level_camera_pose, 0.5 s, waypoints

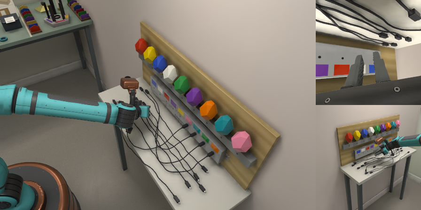R -61 849 791, 29 60 75, -96 16 25, 19. Camera 1761, 0 72 69, 100 0 0
R485712448529560575404516525019

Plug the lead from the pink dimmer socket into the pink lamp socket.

R445722473474562574406500467019
